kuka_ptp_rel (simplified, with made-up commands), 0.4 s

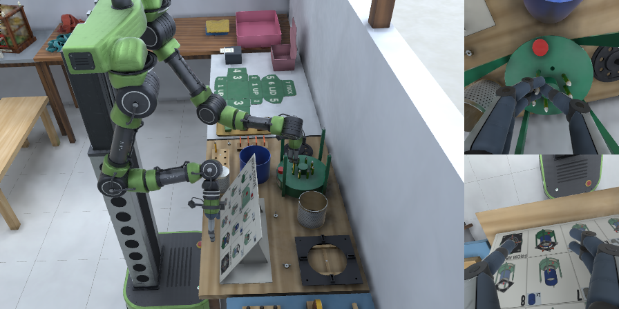R joints -1 -29 129 -41 -101 -92, 270 -290 139, 0 0 -100, 9 100 0, 87, tips 0 -53 146, 12 52 147, -12 52 147. L joints -24 28 67 -40 -94 -91, 621 56 147, 3 -1 -100, 38 92 0, 0, tips 0 5 145, 12 -3 146, -12 -6 146. Torso joints 727. Base. Camera 355 -1271 1327, 0 76 -65, 100 -3 -4

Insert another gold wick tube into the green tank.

R: GRIP(88.1)
L: PTP_REL {A1 0.02, A2 0.00, A3 -1.38, A4 0.05, A5 1.07, A6 0.88}
